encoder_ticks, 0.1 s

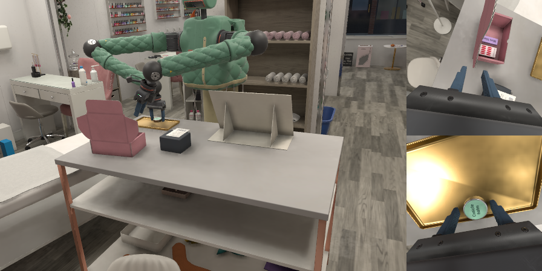R joints 93 41 -126 136 65 -66 93, 467 -127 19, 0 0 -100, 12 -99 0, 70. L joints 98 39 -106 81 116 -60 -41, 938 168 237, 8 -44 -89, -97 -24 3, 35. Torso joints 723. Base. Camera 2005 1186 671, -79 -50 -36, -52 85 -4
3106,2513,617,3596,2791,1301,3107,70,3167,2491,847,2973,3373,1362,1581,35,723,0,0,2048

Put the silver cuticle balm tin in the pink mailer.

3108,2514,617,3596,2793,1301,3105,49,3167,2491,847,2973,3373,1362,1581,35,723,0,0,2048
